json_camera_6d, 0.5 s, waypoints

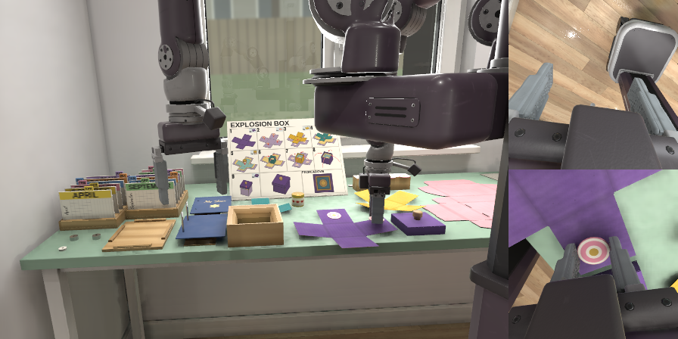R 327 124 898, 4 97 22, 21 -23 95, 39. L -107 38 589, 3 97 23, 89 -13 43, 94. Base. Camera 375, -3 -97 -23
{"right": {"position": [0.327, 0.124, 0.898], "rotation": [-0.976, -0.008, 0.216, 0.212, -0.228, 0.950], "gripper": 0.039}, "left": {"position": [-0.107, 0.038, 0.589], "rotation": [-0.448, -0.190, 0.874, 0.893, -0.131, 0.430], "gripper": 0.094}, "base": [0.000, 0.000, 0.000]}

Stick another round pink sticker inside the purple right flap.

{"right": {"position": [0.328, 0.145, 0.905], "rotation": [-0.977, -0.017, 0.214, 0.212, -0.232, 0.949], "gripper": 0.054}, "left": {"position": [-0.107, 0.038, 0.589], "rotation": [-0.448, -0.189, 0.874, 0.893, -0.130, 0.430], "gripper": 0.094}, "base": [0.000, 0.000, 0.000]}
